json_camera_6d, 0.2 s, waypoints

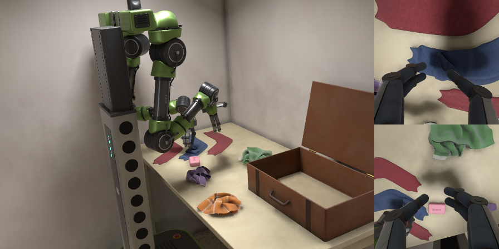R 147 19 1904, 24 89 38, 14 35 -92, 30, tips 0 -24 145, 12 23 146, -12 23 146. L 15 104 2083, 2 98 18, 44 -17 88, 40, tips 0 29 145, 12 -28 147, -12 -28 146. Base. Camera 815, -9 -95 -31
{"right": {"position": [0.147, 0.019, 1.904], "rotation": [0.959, -0.279, 0.039, 0.141, 0.353, -0.925], "gripper": 0.030, "thumb": [0.000, -0.024, 0.145], "index": [0.012, 0.023, 0.146], "middle": [-0.012, 0.023, 0.146]}, "left": {"position": [0.015, 0.104, 2.083], "rotation": [-0.898, -0.062, 0.436, 0.440, -0.168, 0.882], "gripper": 0.040, "thumb": [0.000, 0.029, 0.145], "index": [0.012, -0.028, 0.147], "middle": [-0.012, -0.028, 0.146]}, "base": [0.000, 0.000, 0.000]}

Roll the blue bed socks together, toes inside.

{"right": {"position": [0.147, 0.019, 1.904], "rotation": [0.959, -0.280, 0.039, 0.141, 0.353, -0.925], "gripper": 0.030, "thumb": [0.000, -0.025, 0.146], "index": [0.012, 0.023, 0.146], "middle": [-0.012, 0.023, 0.146]}, "left": {"position": [0.002, 0.100, 2.055], "rotation": [-0.897, -0.057, 0.438, 0.434, -0.293, 0.852], "gripper": 0.040, "thumb": [0.000, 0.029, 0.145], "index": [0.012, -0.028, 0.147], "middle": [-0.012, -0.028, 0.146]}, "base": [0.000, 0.000, 0.000]}
